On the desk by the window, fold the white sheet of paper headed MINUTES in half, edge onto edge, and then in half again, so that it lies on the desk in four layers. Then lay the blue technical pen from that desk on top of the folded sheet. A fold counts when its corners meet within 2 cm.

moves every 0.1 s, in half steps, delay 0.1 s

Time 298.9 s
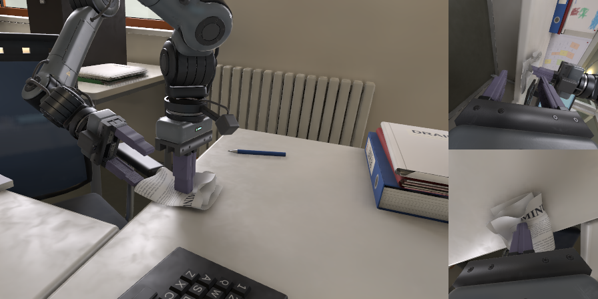C521 R487575381500600500450500413000e440469336 L467571394583537457532407483065e419497479

L538504480e521496477
L533502477
L527500480
L517500486
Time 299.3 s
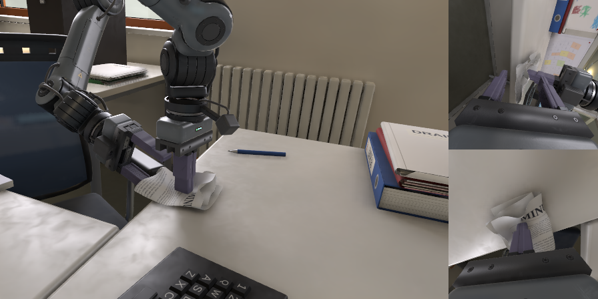C521 R487575381500600500450500413000e440469336 L476572390583537457532407483065e423497474

L507500492
hold
hold
hold
L499504502500500500497
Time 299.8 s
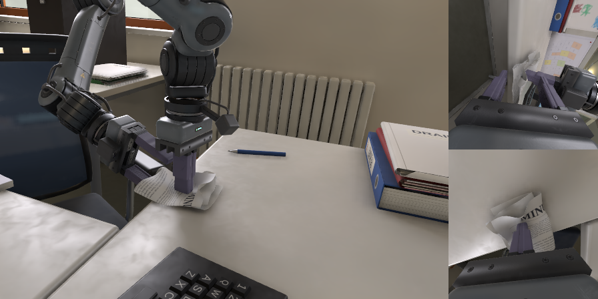C521 R487575381500600500450500413000e440469336 L477572388583537457533407483065e423496472

L499506502500500500496
hold
L497504501
L497506501500500500497
